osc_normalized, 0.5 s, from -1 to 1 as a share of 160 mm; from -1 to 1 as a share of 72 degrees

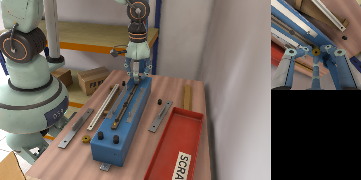R 371 107 106, 0 0 -100, -22 98 0, 27, tips 0 -20 146, 18 11 146, -19 11 147. Base. Camera 570 -490 453, -28 79 -54, 94 33 1

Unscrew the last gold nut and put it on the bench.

[0.000, 0.000, 0.000, 0.000, -0.001, -0.431, 0.52, 0.000, -0.009, 0.000, 0.008, 0.002, 0.000, -0.009, 0.004, 0.001, 0.000, 0.000, 0.000]
